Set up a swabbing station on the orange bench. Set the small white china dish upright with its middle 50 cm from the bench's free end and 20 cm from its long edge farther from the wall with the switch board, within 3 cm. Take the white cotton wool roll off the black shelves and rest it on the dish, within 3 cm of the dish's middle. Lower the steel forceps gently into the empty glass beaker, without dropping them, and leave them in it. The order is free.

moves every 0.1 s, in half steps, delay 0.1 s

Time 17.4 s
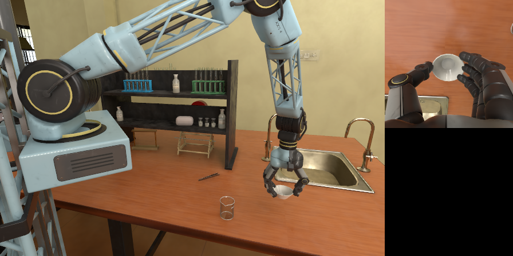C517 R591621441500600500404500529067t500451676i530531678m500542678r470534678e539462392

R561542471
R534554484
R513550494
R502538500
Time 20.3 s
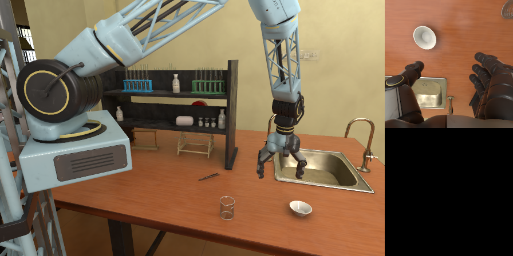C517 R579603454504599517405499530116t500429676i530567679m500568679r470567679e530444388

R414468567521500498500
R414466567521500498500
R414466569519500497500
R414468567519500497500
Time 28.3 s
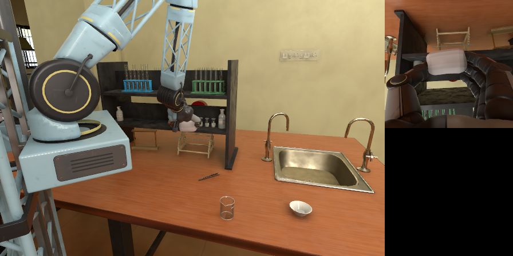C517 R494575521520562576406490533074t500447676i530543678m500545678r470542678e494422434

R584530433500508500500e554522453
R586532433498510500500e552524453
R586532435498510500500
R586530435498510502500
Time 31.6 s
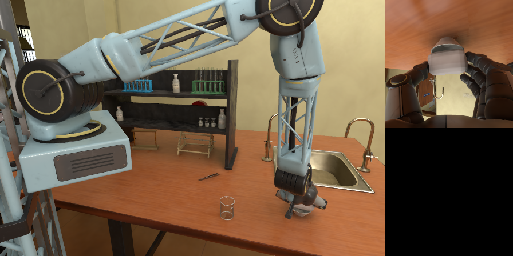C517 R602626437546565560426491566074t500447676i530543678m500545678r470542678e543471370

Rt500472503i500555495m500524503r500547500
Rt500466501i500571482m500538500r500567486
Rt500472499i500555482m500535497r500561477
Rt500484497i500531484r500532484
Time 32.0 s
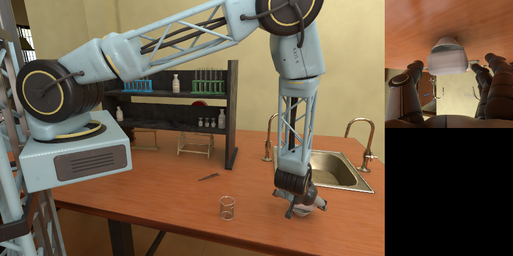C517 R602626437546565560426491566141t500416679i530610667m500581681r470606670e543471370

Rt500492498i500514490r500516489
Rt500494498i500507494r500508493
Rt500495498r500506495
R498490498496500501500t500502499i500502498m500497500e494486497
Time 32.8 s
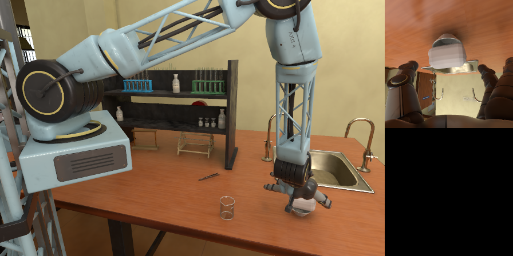C517 R600618436544572554426495567139t500417677i530624657m500579679r470622659e538459374

R436446528473504515500t500508499m500490499
R418470556476506518500t500507500m500490500
R414492569480508519500t500507500m500489500
R415504573483508517500t500507500m500489500
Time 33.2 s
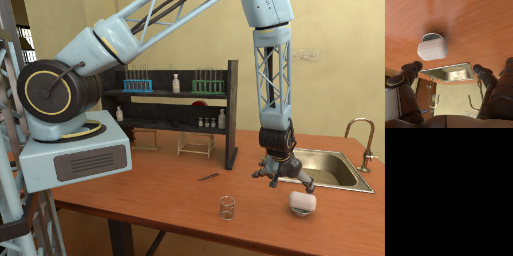C517 R587610442538583541428498570120t500425676i530624657m500569678r470622659e530445389

R414508575484508517500t500507500m500488500
R414508577484508517500t500508499m500488500
R412508575484508517500t500508500m500488501
R414510575484508517500t500509500m500488498
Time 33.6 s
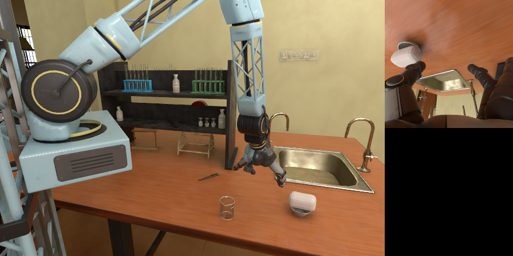C517 R567612459529591529433497574095t500434676i530624657m500553678r470622659e519438419

R416508576484508517500t500509500m500488492
R416508576484508517500t500509500m500488487
R414508575485508515500t500510500m500490485
R415508573487508516500t500509500m500490489
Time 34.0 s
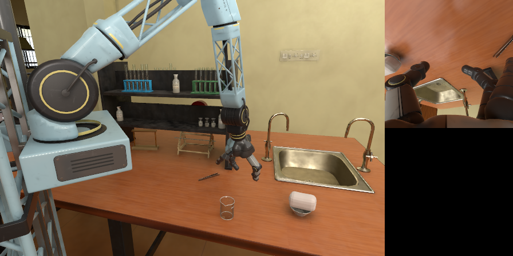C517 R551614472520596519437497578073t500443676i530624657m500538668r470622659e511437434

R415508573487508516500t500510497m500490494
R417510572486508518500t500510491m500490498
R417512574484508517500t500511487m500495500
R419516572487508516500t500511485m500495500e459522566
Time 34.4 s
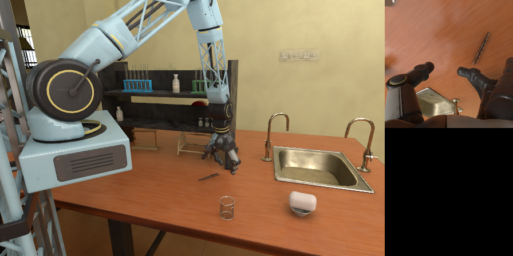C517 R533616486510599509442498582048t500455671i530624657m500527660r470622659e501438449

R422526569489508514500t500510489m500495500
R430540560492508511500t500509494
R442550550494506509500t500507498
R456550538497504506500t500506500m500499500
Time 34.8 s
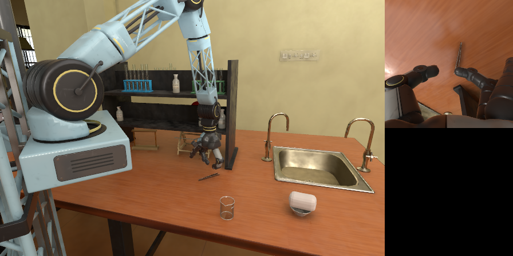C517 R516624501501600501448500585030t500468657i530624657m500522660r470622659e492447465

R473540525t500505501
R483526513500502500500t500501500
R493512505t500502499i500498502m500497498r500501499
Rt500501500i500501500m500501500r500502498
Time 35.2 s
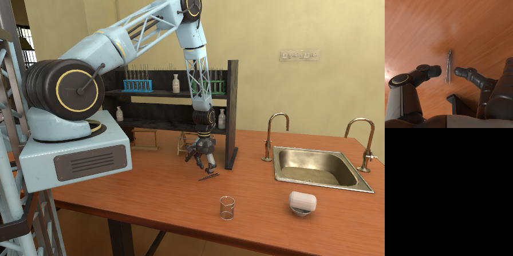C517 R512630504500600500449500586026t500472658i530624657m500521660r470622659e491452470

R502500498t500504500m500501500
Rt500502500i500499500m500498500
Ri500499500m500500501
R500500500t500501500m500499500
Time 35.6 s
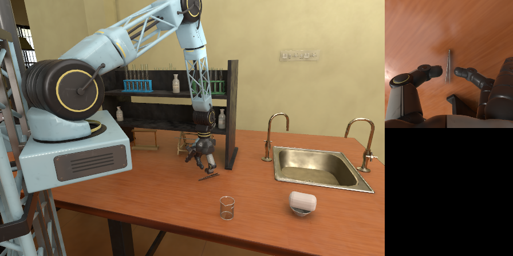C517 R512630504500600500449500586022t500474658i530621660m500520660r470621660e491452470

R500514500
R502532498500502500500
R502544498t500502499i500504496m500497499r500502498
R502546498t500504499i500501499m500494498r500499501
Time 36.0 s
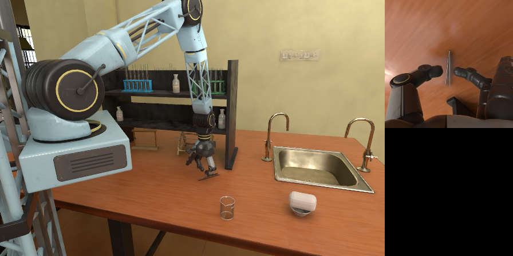C517 R512636504500600500450500587021t500475658i530619662m500520660r470621660e492457472

R500538498t500501500i500506495m500500501r500504497
R502528500t500502501i500505496m500502501
R500520500
R500514498i500504496
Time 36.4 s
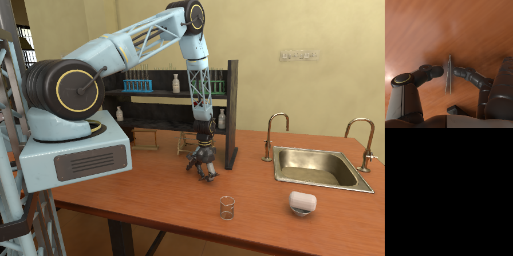C517 R513642504500600500450500587018t500477658i530622659m500519660r470623659e494463474

R500508498
hold
Ri500504496
Ri500498501
Rt500501501i500503497m500499501
Rt500504500m500496500
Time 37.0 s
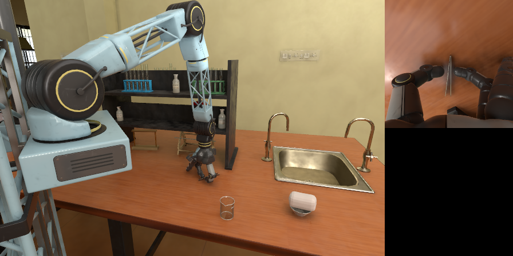C517 R513643504500600500450500587018t500478658i530620661m500520660r470623659e494463474

hold
Rt500504500m500495500
Rt500503501m500496501
Rt500503501m500496501
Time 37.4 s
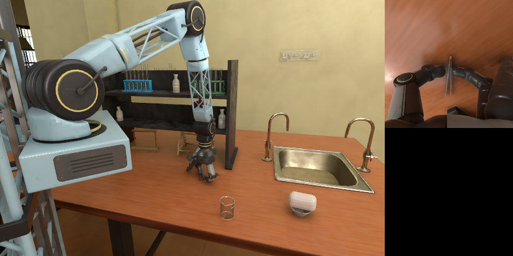C517 R513643504500600500450500587010t500482657i530621660m500515659r470623659e494463474

Rt500503501m500496501
Rt500503500m500495500
Rt500504500m500495500
Rt500499500m500499500
Rt500501499i500502498m500498498r500501499
Rt500502498i500499501m500495497r500497502
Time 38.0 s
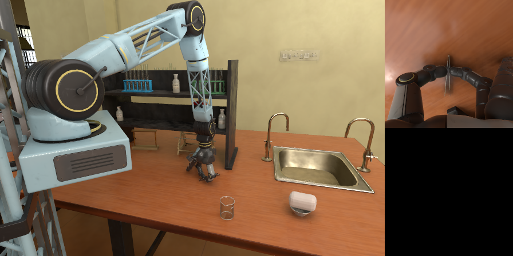C517 R513643504500600500450500587003t500484658i530621660m500511660r470623659e494463474

R498504500t500503498i500494505m500494497r500492506
R498496500i500492507r500491507
R500486498t500504499i500490508m500494498r500491507
R501478492498498502500i500491507r500493505
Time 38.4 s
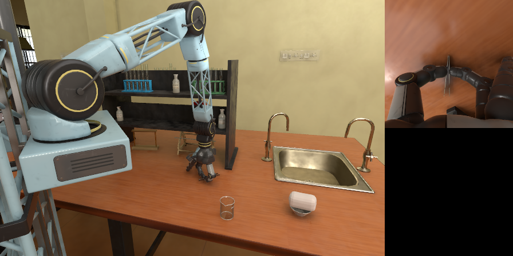C517 R513642504500600501450499587002t500484657i530617664m500510659r470615665e495462473

R502472490495496503500i500494504r500496503
R506458481493490507500t500505498m500493497
R510442471490482512500
R516426460487476516500
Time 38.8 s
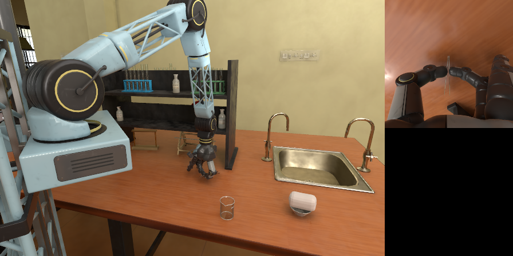C517 R513635501497600498445500584001t500485657i530606672m500510660r470608670e497455467

R517418452484472519500e526452440
R518418448482470521500e520458447
R516426446480470521500e517468454
R519442443478470518500i500504498r500499500e514482468
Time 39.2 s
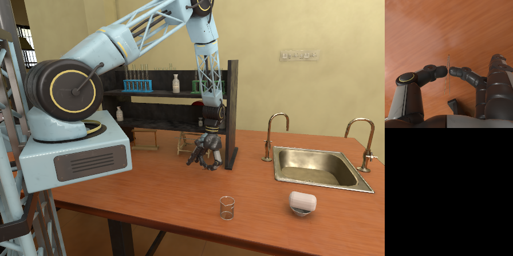C517 R516619491486598485429501571001t500485657i530604673m500510660r470609670e502446456

R517456442477470516500e512494482
R517468442475470514500
R517474440473470513500i500501499r500495503
R518480438473470513500i500499501r500493504
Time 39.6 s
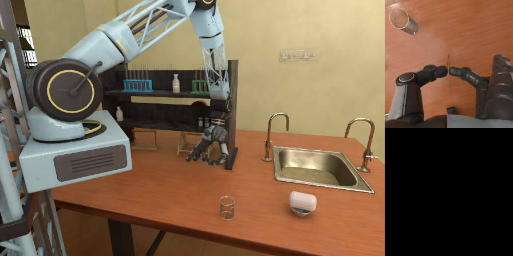C517 R520610479481592466416502554001t500485657i530607671m500510660r470607670e503446453

R518482438473470511500
R516484438473470511500i500497502
R514486439473470511500i500500499r500497501
R514488439474470509500
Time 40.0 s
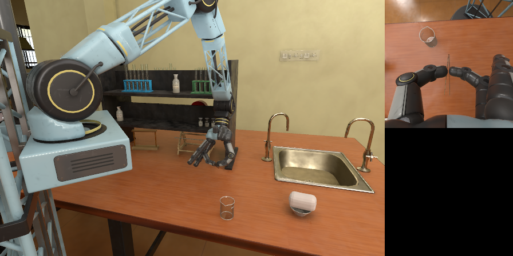C517 R523606466483583447406503534001t500485657i530605672m500510660r470601674e504448455

R516488440472468507500i500500499r500497501
R513488441473468505500i500494503r500496501
R513490443473468503500i500492504
R513494443471470501500i500492504
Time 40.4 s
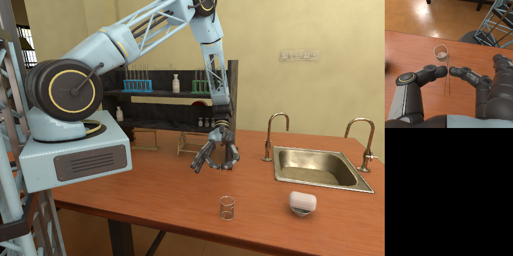C517 R527603454493572431401502512001t500485657i530603672m500510660r470596676e501450460

R511496443472470499500i500494503
R510496445472468497500
R510494445472468497500
R510496445472468497500
